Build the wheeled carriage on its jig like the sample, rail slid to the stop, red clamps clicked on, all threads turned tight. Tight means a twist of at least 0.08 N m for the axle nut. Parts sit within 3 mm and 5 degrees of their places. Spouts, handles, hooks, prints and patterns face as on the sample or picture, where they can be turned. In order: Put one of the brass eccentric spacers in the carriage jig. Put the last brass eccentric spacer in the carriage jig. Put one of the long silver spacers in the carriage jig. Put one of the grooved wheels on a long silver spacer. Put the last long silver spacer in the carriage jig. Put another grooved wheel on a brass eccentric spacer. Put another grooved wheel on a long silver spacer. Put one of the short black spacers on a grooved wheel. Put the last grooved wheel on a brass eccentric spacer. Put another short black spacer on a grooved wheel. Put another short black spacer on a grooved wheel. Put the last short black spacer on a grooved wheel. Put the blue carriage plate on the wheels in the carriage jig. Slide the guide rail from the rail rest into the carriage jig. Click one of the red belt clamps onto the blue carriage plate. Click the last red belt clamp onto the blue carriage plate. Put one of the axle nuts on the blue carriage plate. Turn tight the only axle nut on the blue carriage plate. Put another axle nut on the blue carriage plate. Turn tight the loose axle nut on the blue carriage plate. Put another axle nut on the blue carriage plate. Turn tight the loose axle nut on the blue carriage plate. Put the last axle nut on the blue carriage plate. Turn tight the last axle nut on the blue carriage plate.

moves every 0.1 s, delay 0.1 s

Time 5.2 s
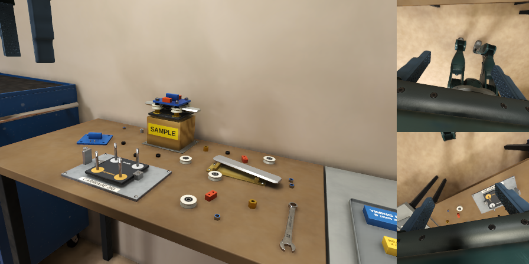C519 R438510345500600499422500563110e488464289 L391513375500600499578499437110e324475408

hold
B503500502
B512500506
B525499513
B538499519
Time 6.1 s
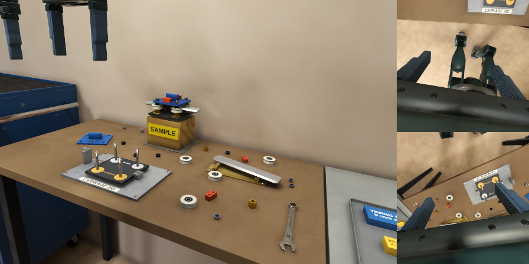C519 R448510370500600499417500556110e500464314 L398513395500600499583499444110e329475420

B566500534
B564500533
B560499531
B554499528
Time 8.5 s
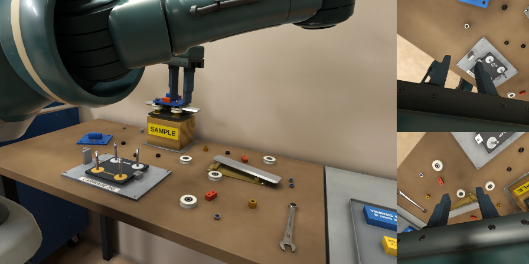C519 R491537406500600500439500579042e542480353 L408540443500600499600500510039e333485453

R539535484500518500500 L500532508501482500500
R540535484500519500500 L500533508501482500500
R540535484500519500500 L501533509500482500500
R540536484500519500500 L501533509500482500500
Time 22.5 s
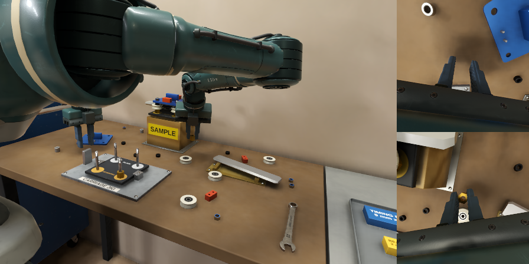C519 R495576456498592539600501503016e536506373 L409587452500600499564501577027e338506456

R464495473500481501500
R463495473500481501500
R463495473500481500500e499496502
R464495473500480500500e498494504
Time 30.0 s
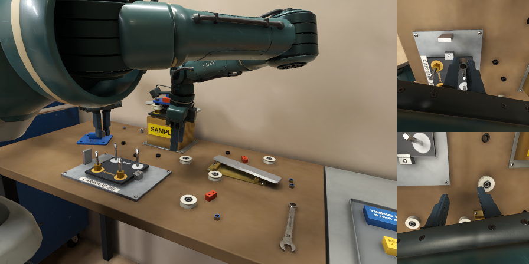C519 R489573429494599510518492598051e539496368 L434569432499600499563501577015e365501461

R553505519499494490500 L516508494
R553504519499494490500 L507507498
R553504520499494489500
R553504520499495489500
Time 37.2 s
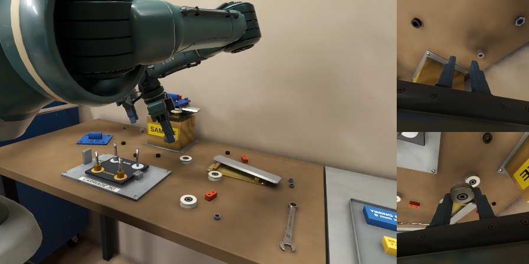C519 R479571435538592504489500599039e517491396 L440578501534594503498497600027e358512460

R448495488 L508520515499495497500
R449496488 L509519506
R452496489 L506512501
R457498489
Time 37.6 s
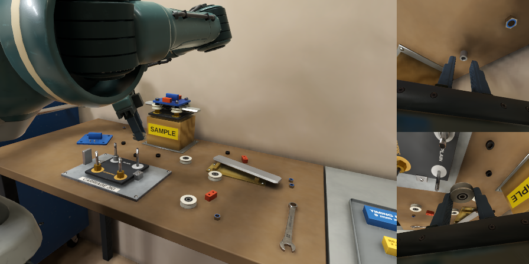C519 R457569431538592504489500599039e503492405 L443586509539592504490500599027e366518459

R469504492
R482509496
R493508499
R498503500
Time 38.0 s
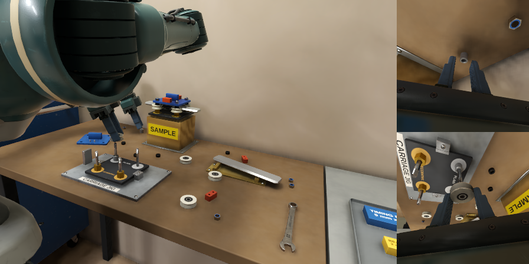C519 R443570428538592504489501599039e492494410 L443587509539592504490500600027e367518458

hold
hold
R500501500
R501502500501500500500
R501504499
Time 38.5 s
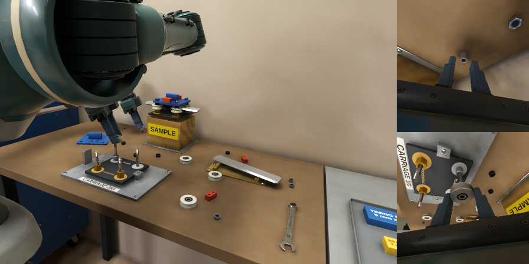C519 R442571428538592504489500599039e491495410 L443587509538592504490500600027e367518458

R500505499
R500506500
R500506501
R500506500
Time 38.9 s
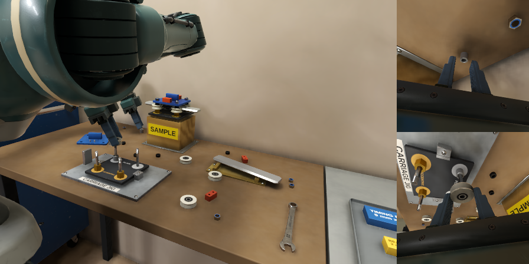C519 R442573428538592504489500599039e491496410 L443587509538592504490500600027e367518458

R500505500
R500505500
R500506500
R500505500
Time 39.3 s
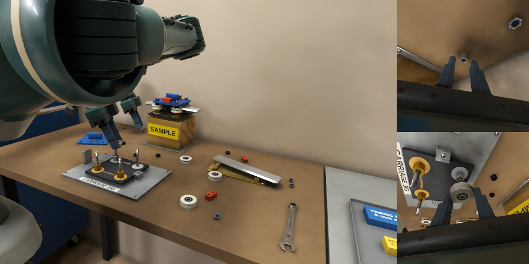C519 R442575428538592504489500599039e491497410 L443587509538592504490500600027e367518458

hold
hold
hold
R500507500 L502505501
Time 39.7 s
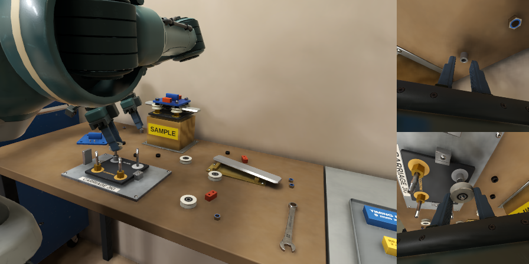C519 R442576428538592504489500599039e491498410 L443587509538592504490500600027e367518458

R500515500 L505511502
R500515500 L505512502
R500510500 L504509501
L502505501
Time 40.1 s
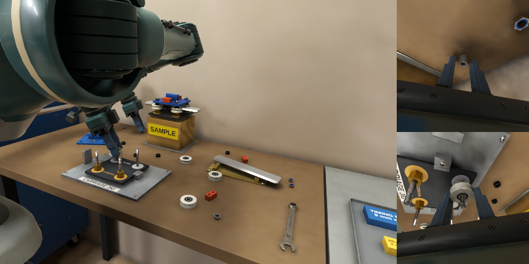C519 R442581428538592504489500599039e490501410 L445591510538592504490500600027e370520458

hold
hold
R500500500500500500510 L500500500500500500473
R500500500500500500508
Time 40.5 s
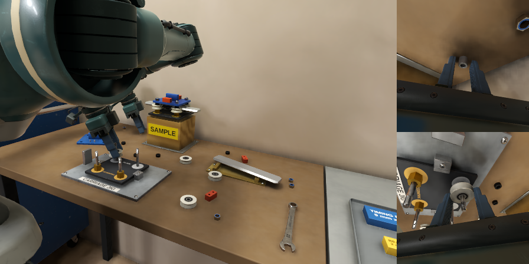C519 R442582428538592504489500599039e490501410 L445592510538592504490500600026e371521457

hold
hold
hold
hold
R500489500 L496488498
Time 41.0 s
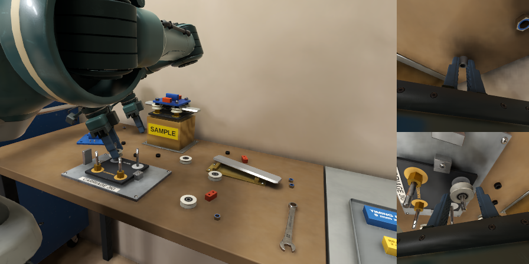C519 R442582428538592504489500599047e490501410 L445592510538592504490500600015e371521457

R500475500500500500505 L492476495
R500463500499498500500 L491469487500502500500
R502459499498496501500 L494470476500504500500
R511468499497494502500 L501476463500506500500e473484501
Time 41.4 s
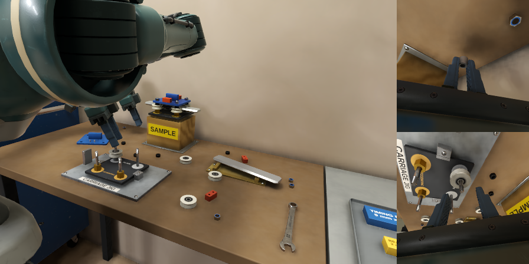C519 R442571428537593504487500599047e491496410 L442582506539592504492499600015e364517459

R521482498497492502500 L509484453500508500500e482487501
R535497497496489503500 L514490447499509500500
R545506496495487504500 L516492446499510500500
R551510495495487505500 L517493445499510500500
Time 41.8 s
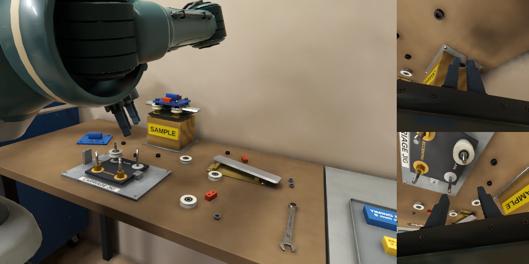C519 R453565427533594505474504596052e502490405 L445575486539592499503499600015e355511459

R552511495495486506500 L517493445500510501500
R552511495495486506500 L516494445500510500500
R552510495495486506500 L516494446499510500500
R552510495496486507500e540502454 L516494445499510500500
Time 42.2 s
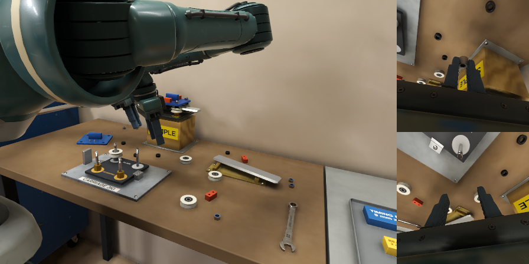C519 R475569424523597504454507589052e524492390 L451572462538592494518499598015e355510460

R553510495496486507500e535502453 L516493445500510500500
R553510495496486507500e528504455 L516493445500510500500
R552510495497486507500 L515493446500510500500
R549511495497486507500 L515494448499509500500
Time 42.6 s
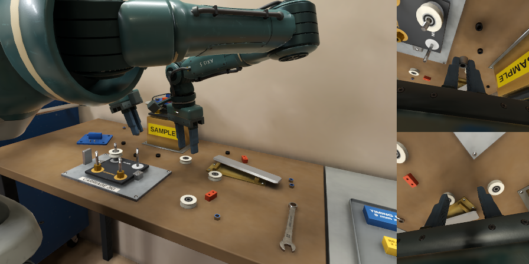C519 R498574421512599502437506577052e538493369 L457569438537592488532500595015e362509460

R545512496497487507500 L514495453499508500500
R533520497498489506500 L510502466500506500500
R519526498499492504500 L505509480500504500500
R508527499499495502500 L502508492
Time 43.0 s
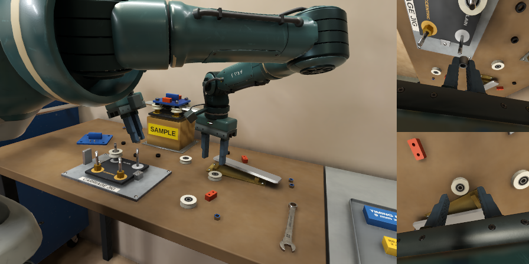C519 R514581418501600500424501565052e543497355 L461569421535592484542500591015e372509460

R502522500 L501503498
R500513500
hold
hold
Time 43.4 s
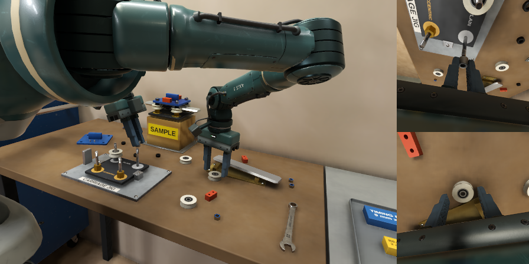C519 R515588418500600500422500563052e543501356 L461570419535592483543500590015e373511459

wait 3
L499502500
L499504499
L499506499e498500501
Re500498501 L500506500
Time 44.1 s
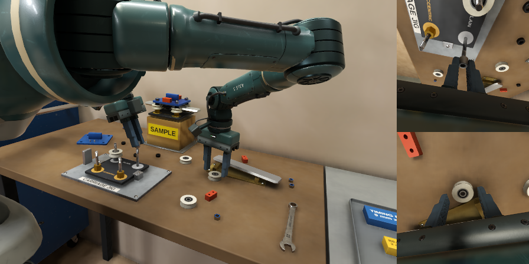C519 R515588418500600500422500563052e543501356 L461571419535592483543500590015e373511459

L500506500
L500506500
L500506500
L500506500
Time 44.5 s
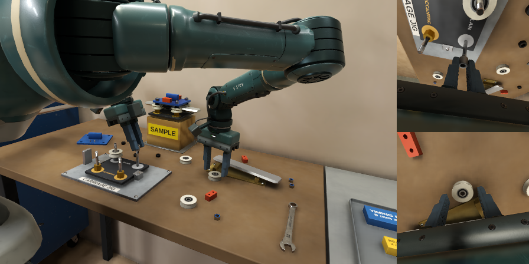C519 R515588418500600500422500563052e543500356 L461574419535592483543500590015e373512459

L500506500
L500505500
L500504500
hold
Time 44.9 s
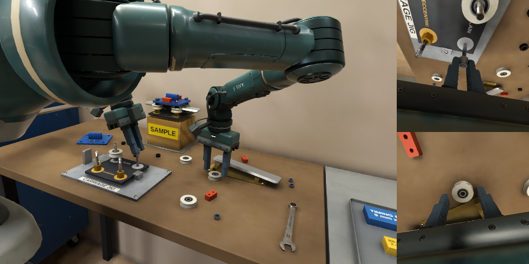C519 R515588418500600500422500563052e543500356 L461576419535592483543500590015e373513459

hold
hold
L500507500
R500501500 L500515500
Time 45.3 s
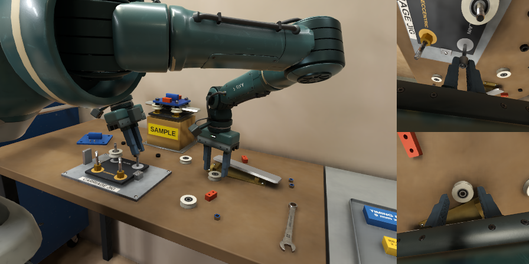C519 R515588418500600500422500563052e543500356 L461577419535592483543500590015e373514459

R500506500 L500520500
R500510500499500501500 L500519500
R500511500 L500514500
R500508501 L500509500
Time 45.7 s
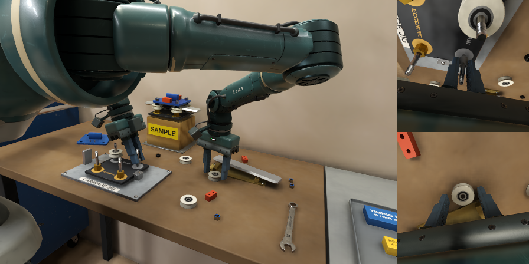C519 R515591418499600499422500563052e543501357 L461585419535592483543500590015e374518458

R500505500
hold
hold
R500499500500500500460 L500501500499500500510
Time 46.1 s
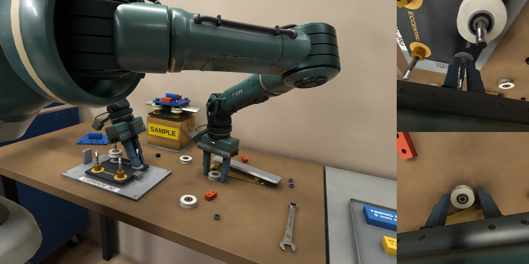C519 R515593418499600499422500563052e543502357 L461586419535592483543500590015e374519458

R500499500500500500460 L500501500499500500508
R500500500500500500460
R500500500500500500460
R500500500500500500490
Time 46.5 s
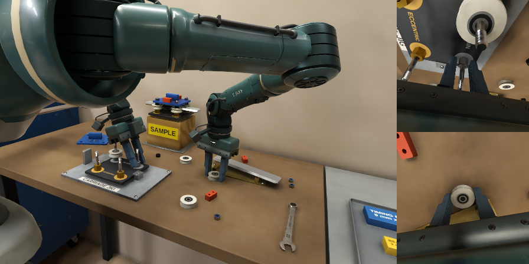C519 R515593418499600499422500563039e543502357 L461586419535592482543501590023e374519458

R500500500500500500490
R500500500500500500490 L500500500
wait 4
R500489500 L500489500
R498477500 L500477500
R490467499500502500500 L499466501
R480465498500505500500 L497462502501500500500
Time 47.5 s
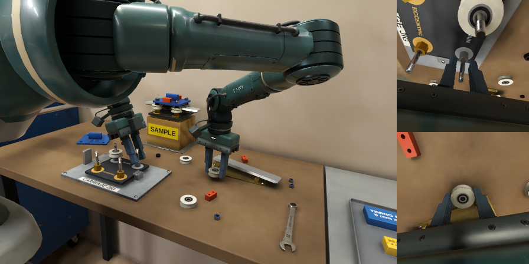C519 R515588418499600499422500563039e543501356 L461582419535592482543501590023e373517458

R469469496500509500500 L492468509502502502500e495475504
R459476495500512500500 L485479517503504505500
R452482494500514500500e493490519 L475490528504505507500
R450486494500515500500e489491526 L468497536505506508500
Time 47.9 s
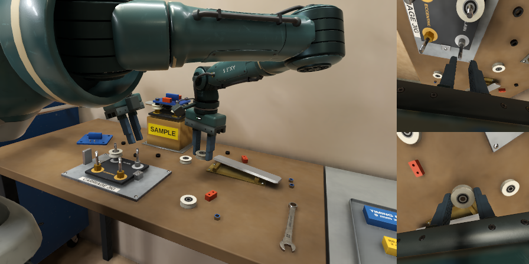C519 R503575417500600500430500572039e543496358 L458569423532593484545500589023e371507460

R449488494499515501500e487492529 L464500540506507509500
R449490494500515501500 L464500541506507510500
R448492493500515501500 L463500542505506510500
R448494493500515500500 L464499542505506510500
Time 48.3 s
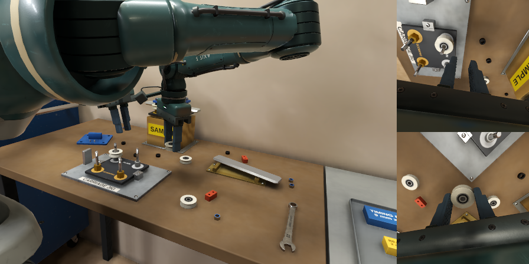C519 R481570415499600500448500585039e538492370 L444568440519598490554498584023e360502461

R448496493500515500500 L465499540505506510500
R448498494500514501500e468499537 L467499537505506509500
R448499494500515501500 L473499530504505507500
R448500494500515500500 L482500521502503505500
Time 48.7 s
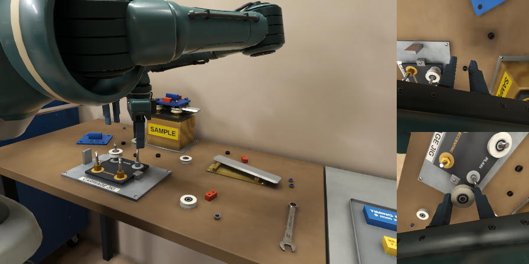C519 R459568413499600500467500594039e527492386 L430567458505600497561499579023e353499460

R451502494500514500500 L491500511501501503500
R456504494500513501500
R469508496500509501500
R482512498500505500500
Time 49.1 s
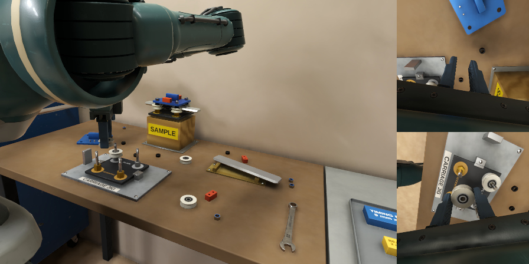C519 R438568411499600499487500599039e510494401 L425567464500600499563501578023e351499460

R493509500
R498503500
hold
hold
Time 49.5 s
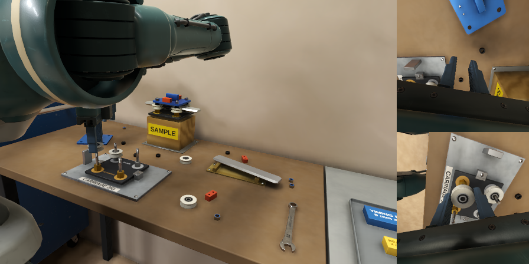C519 R433572411499600499491501600039e506496404 L425567464500600499563501578023e351499460

hold
R501502500500500501500
R501504500
R501505499
R500505500
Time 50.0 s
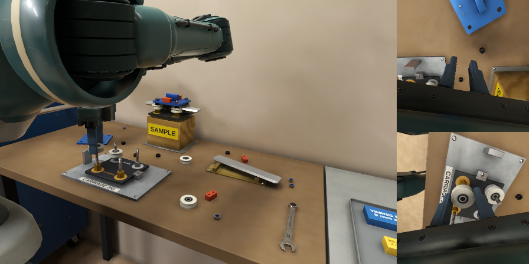C519 R433573411498600500491500600039e506497403 L425567464500600499563501578023e351499460

R500506500
R500506500
R500506500
R500506500
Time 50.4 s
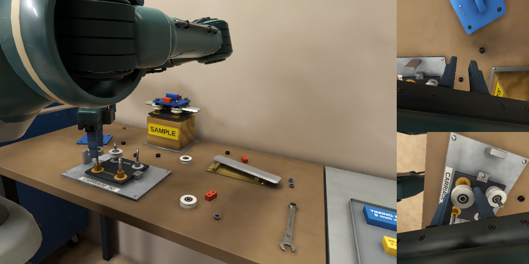C519 R433575411498600499491500600039e506498404 L425567464500600499563501578023e351499460

R500506500
R500504500
hold
hold
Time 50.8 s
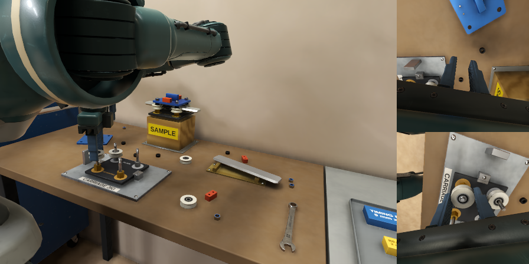C519 R433577411498600499491500600039e506500404 L425567464500600499563501578023e351499460

R500508500
R500515500
R500515500
R500510500500500500510
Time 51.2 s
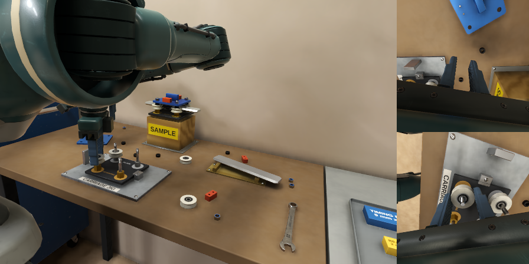C519 R433581411498600499491501600039e506502404 L425567464500600499563501578023e351499460

R500505500500500500508
R500501500
hold
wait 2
R500487500
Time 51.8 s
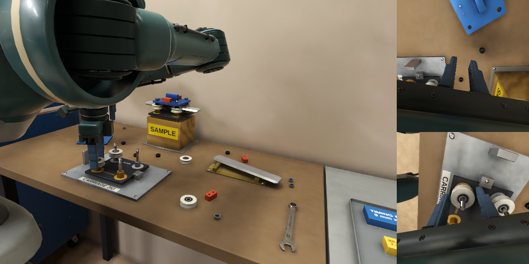C519 R433583411498600499491500600047e505503404 L425567464500600499563501578023e351499460

R500474500500500500504
R501463500500501500500
R503459501e505473496
R511468506500502500500
